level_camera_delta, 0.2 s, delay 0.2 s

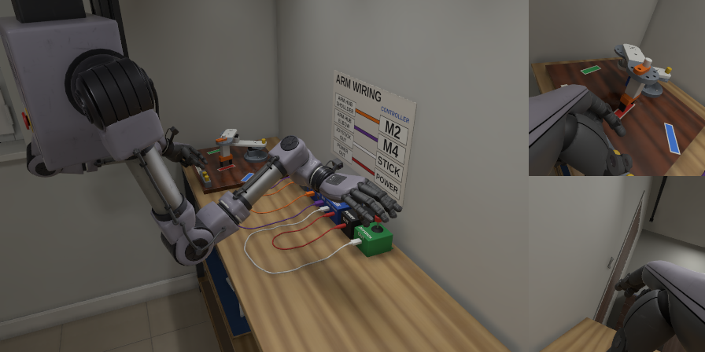R 231 490 746, 59 67 -45, 29 -70 -66, 96, tips 15 -12 123, 26 105 124, 5 106 125, -16 106 122, -40 102 103. L -252 636 1355, 74 66 -14, -3 -17 -98, 12, tips 15 -27 125, 22 -65 126, 5 -44 75, -11 -40 66, -27 -38 60. Base. Camera 707, -2 46 89, 100 4 0

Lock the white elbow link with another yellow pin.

R500500500i500500500r500500500 L497536497500499498500t500500500i500500500m500500500r500501499l500500500 B500500500
